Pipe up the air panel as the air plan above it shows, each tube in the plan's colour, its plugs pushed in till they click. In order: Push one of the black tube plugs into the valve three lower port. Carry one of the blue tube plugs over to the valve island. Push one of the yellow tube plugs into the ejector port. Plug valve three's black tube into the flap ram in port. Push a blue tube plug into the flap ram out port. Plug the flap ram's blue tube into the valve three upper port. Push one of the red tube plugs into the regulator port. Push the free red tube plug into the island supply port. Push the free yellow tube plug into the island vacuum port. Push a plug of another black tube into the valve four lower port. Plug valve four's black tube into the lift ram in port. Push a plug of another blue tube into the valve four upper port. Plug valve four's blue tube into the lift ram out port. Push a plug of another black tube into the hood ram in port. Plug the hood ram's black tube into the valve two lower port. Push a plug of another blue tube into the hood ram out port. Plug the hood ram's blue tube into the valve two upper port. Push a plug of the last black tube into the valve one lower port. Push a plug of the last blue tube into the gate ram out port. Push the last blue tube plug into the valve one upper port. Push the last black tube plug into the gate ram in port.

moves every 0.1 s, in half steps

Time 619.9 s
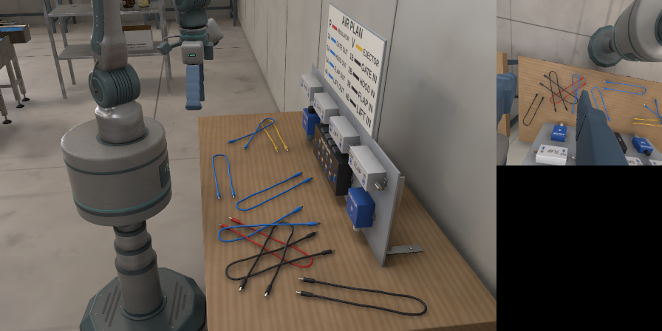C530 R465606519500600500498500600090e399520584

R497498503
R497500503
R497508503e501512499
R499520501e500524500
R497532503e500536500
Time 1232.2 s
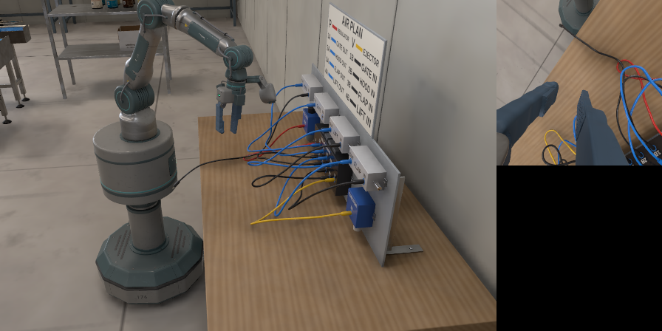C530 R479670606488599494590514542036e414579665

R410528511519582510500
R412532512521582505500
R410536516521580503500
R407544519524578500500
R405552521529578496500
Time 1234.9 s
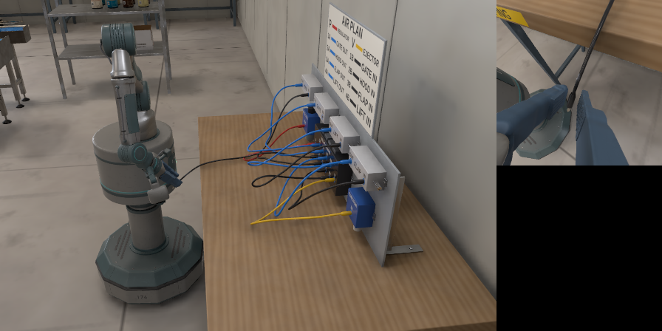C530 R429730620548576544539527412021e389594627

R513510515500498500500
R508508512501498501500
R504504507
R501500504
hold
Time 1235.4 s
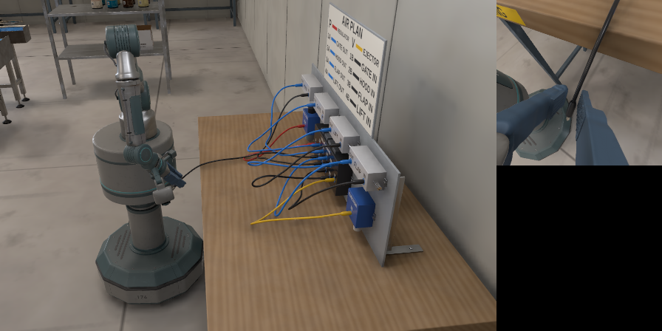C530 R431733622547576545539528412021e392595627

hold
hold
hold
R500498500
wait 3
R498498504
R497498506499500501500
R497498506
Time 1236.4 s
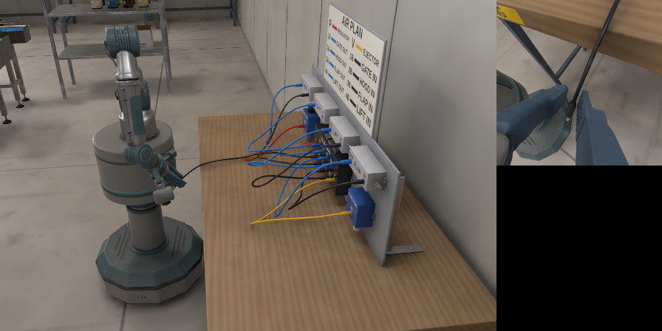C530 R431733622547576545539527412021e392595627

hold
hold
R499498501500500500479
hold
hold
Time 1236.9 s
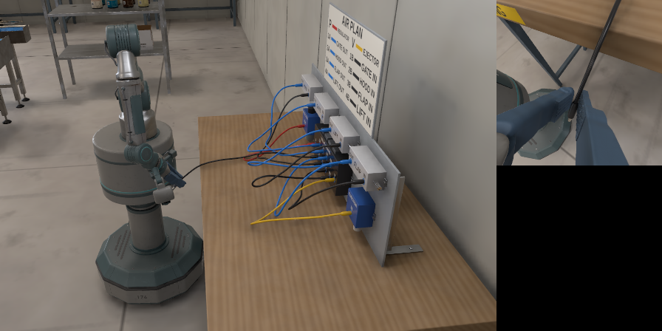C530 R431733623546577544539527412011e392595627

hold
hold
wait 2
R496492501
R493484501
R490472501
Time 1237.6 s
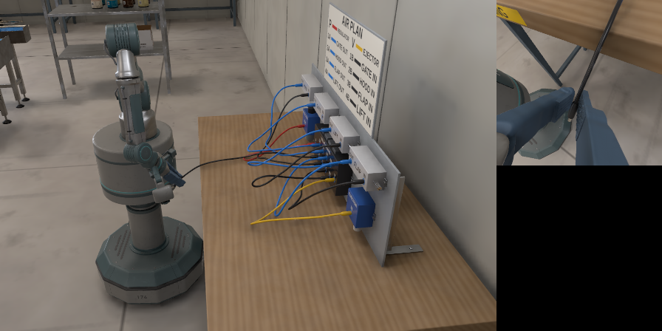C530 R430731622546577544539527412010e392594628

R487462501
R487460501
R490466501
R496480501
hold
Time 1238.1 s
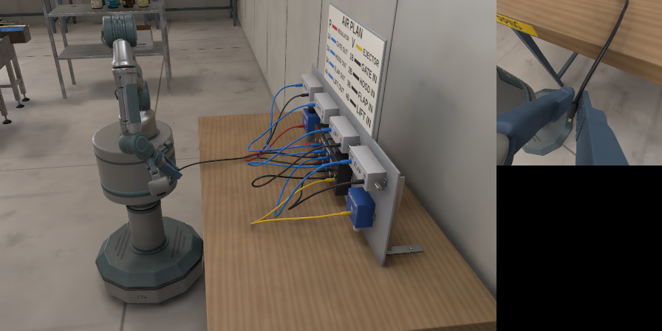C530 R428723622546577544539527412010e389588634

hold
R499498501
R499494501
R501476499499498501500
R507454496496494504500
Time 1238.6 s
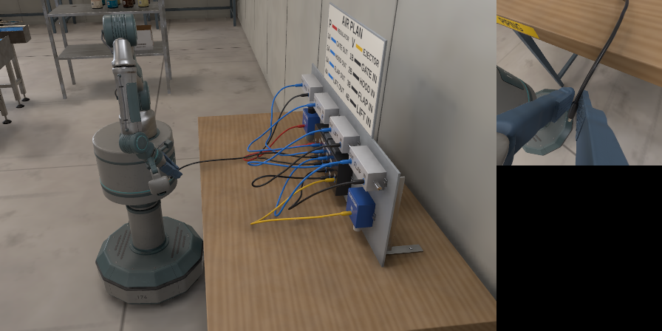C530 R428722622546577545539527412010e389587636

R513428491491484511500
R519408488488472519500
R528396480483462523500
R537396475479454522500
R545402470476444519500
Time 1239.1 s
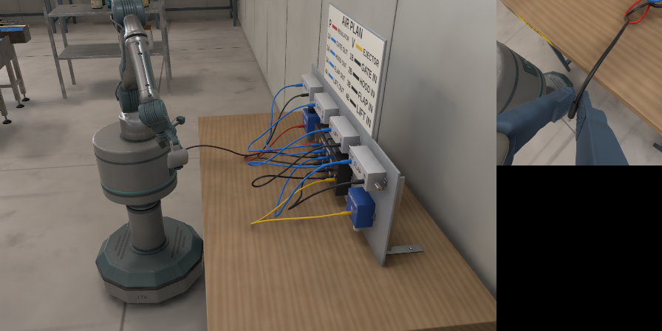C530 R435698617520589542559524423010e393577655

R553410466477434516500
R554420465477428513500
R554430465478426509500
R557440468479424503500
R558444469480424502500
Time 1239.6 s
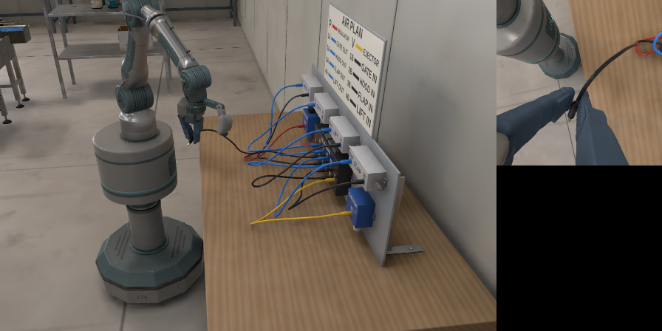C530 R450678608488597522594519470010e403577661

R562446474482426500500
R566448475482426498500
R569450478482426498500
R572454481485426498500
R572458487485426498500
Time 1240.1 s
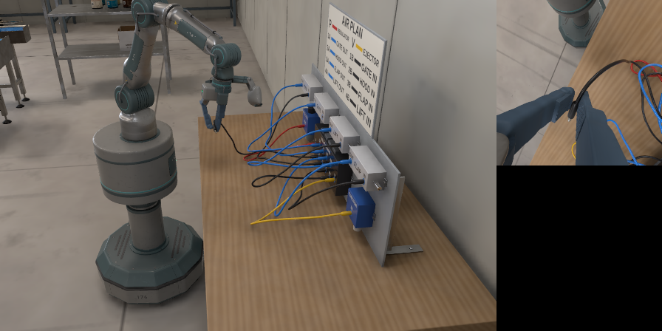C530 R469664601482598495592519536010e410578665

R570462488485426495500
R571464492485424495500
R574466495486424494500
R581468497486426494500
R588470499488426492500
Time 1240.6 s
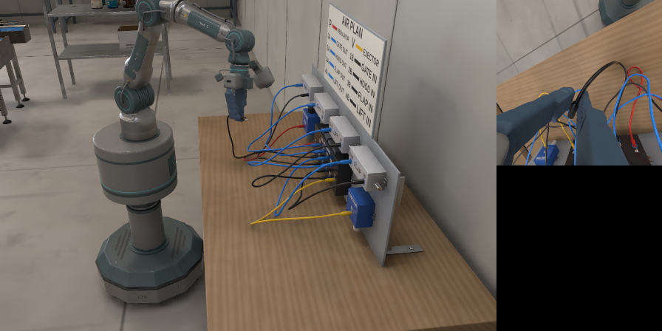C530 R489655599498596474548524584010e413578669

R603474504488430492500
R614480510490436492500
R618494518490444492500
R618506523493454493500
R610514527495464494500
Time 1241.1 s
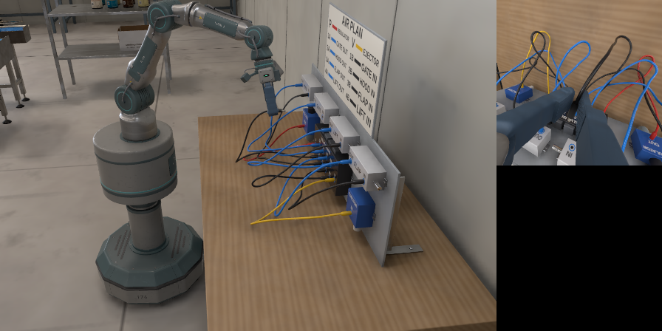C530 R520653602520593470497531595010e424584667

R602520527496474496500
R584522519496486496500
R565522509
R544518504
R525514501501500499500
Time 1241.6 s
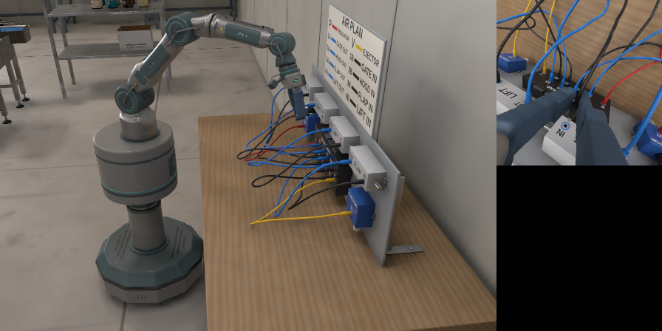C530 R542659606526592471486533593010e438595665

R511506501
hold
R500496503
hold
hold
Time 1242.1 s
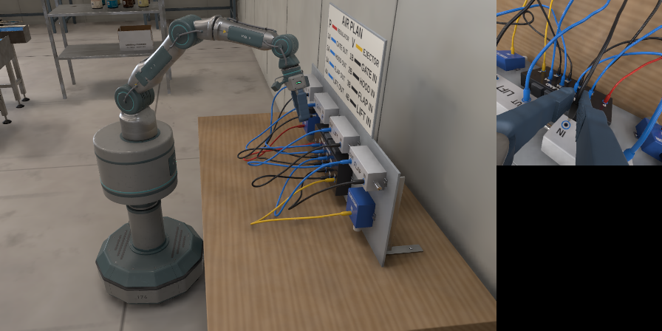C530 R544660606526592472486533593010e440596664

hold
hold
R501496501
R506496500
R508496500
R507496502
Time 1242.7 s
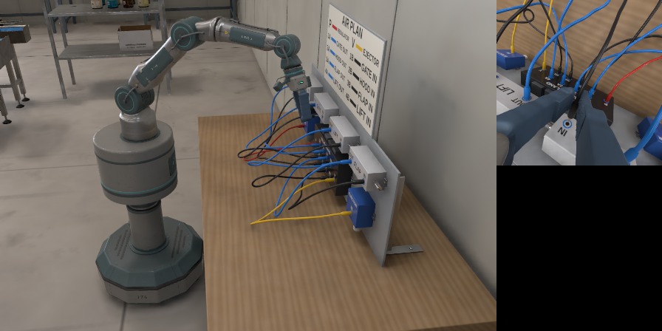C530 R545660606526592472486533593010e441598664

R507494502
R507494502
R507498502
hold
R501500501
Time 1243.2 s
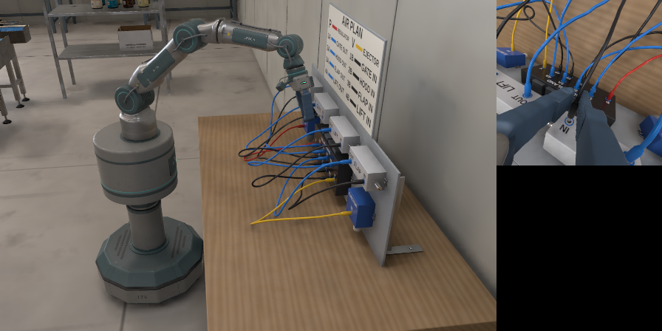C530 R547660605526592472486533593010e443600663

R501498501
R503500503
hold
R500500503
R501500501
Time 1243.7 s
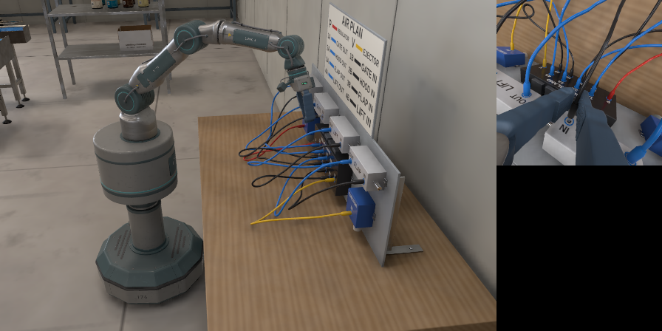C530 R548661605526592472486533593010e444601663

R503500503
R503500503
R501500501
R501500501
R501500501
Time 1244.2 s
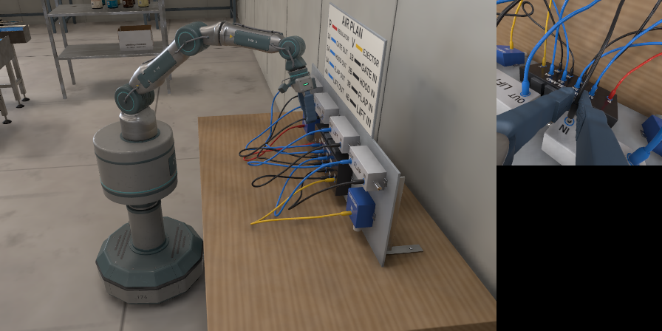C530 R549661605526592472486533593010e445602663

R497496503
hold
hold
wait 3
R500496503
R506494503
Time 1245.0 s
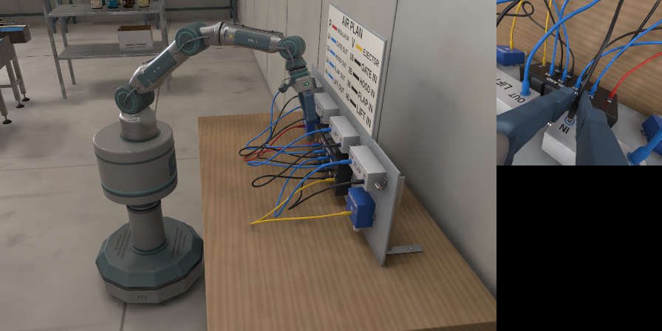C530 R550661606526592472486533593010e445602663

R506494503
R507494502
R507496502
R507496502
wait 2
R508496503
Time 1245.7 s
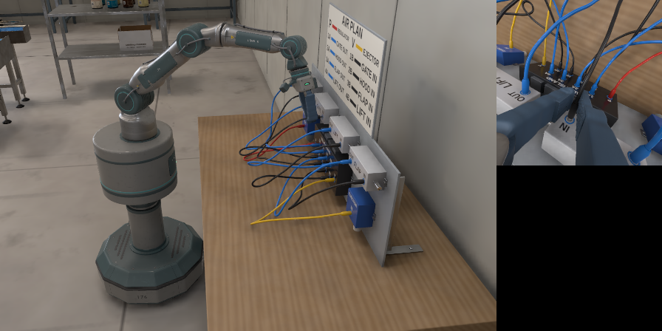C530 R550661606525593472486532593010e447604662

R512496505
R515496505
R514496506
R517496507
R519496507
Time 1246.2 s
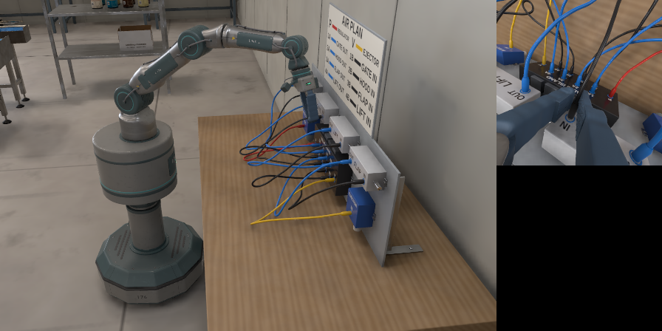C530 R551661606525593472486532594010e449606662

R521496508
R524496508
R526496508
R528496510
R525496510
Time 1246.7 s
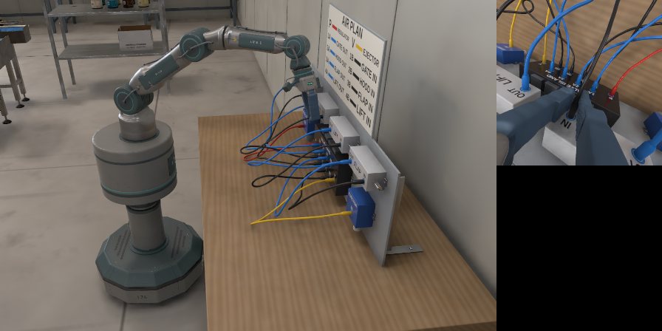C530 R552661606524593471486532594010e450608662

hold
hold
hold
hold
R511498509500498497510
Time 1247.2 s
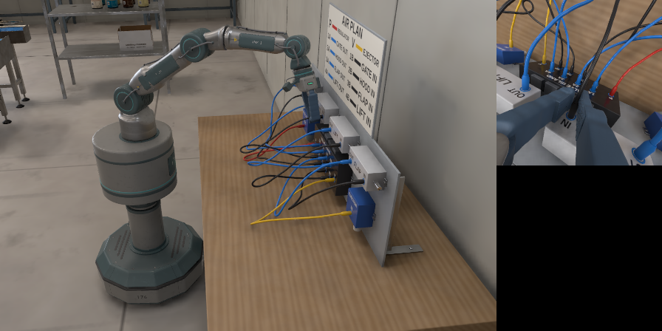C530 R552661606524593471487532594010e450608662

R500498508500500500500
R497498508
R487494501
R479482500
R470476505
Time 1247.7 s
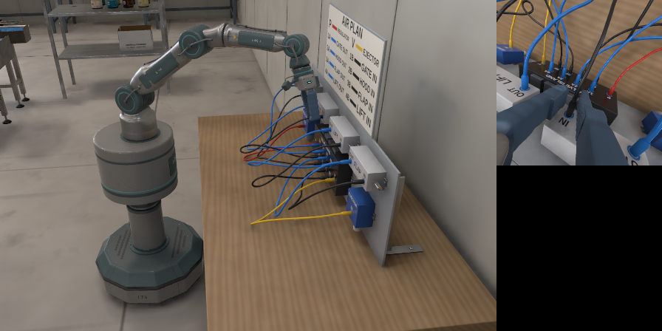C530 R551660607524593471486532594020e448605663

R447468507
R425464506501500499524
R400464512510502502500
R387468521521502505500
R382468528532502509500
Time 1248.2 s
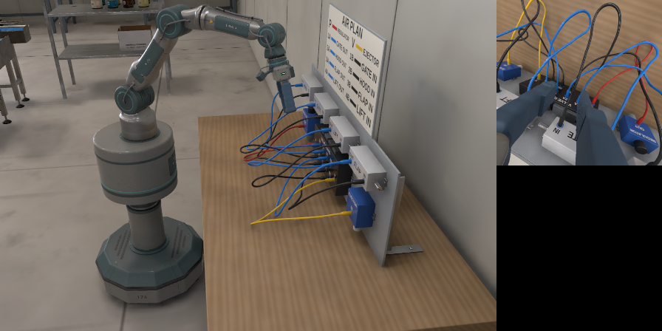C530 R527652610522596481487523597045e430588666

R379468533540504512500
R385468536542504514500
R392470535539502513500
R405472532531502510500
R416476527522500507500
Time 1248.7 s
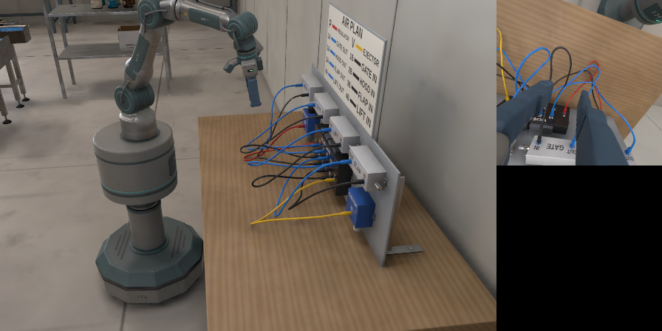C530 R499644618514598512489490599044e414579666

R431480522
R445486517504500502500
R463492512
R476496506
R487498504
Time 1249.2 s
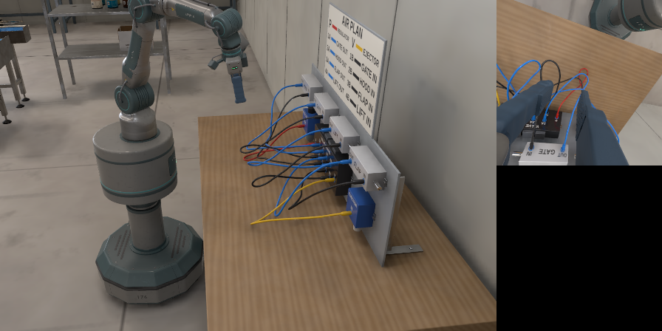C530 R488642621513598515489486598044e405575670

hold
R497498503
hold
hold
hold
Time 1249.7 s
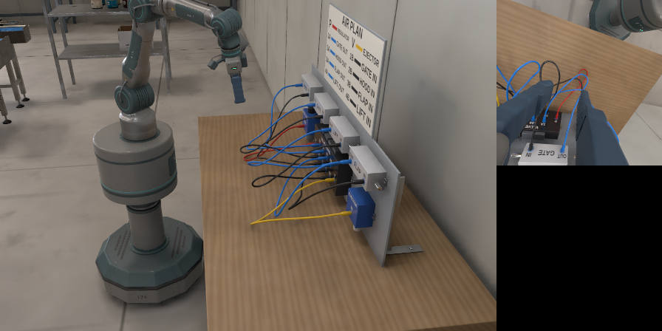C530 R488642621513598515489486598044e405575670

hold
hold
hold
hold
hold
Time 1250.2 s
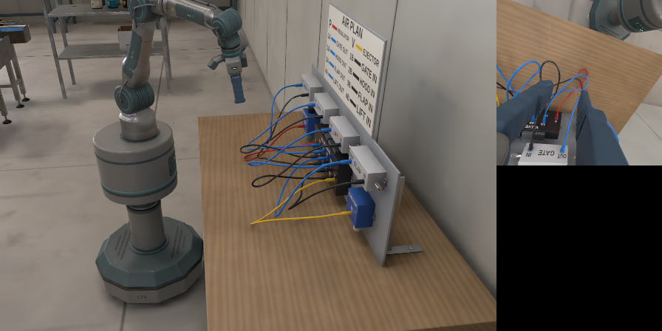C530 R488642621513598515489486598044e405575670

done
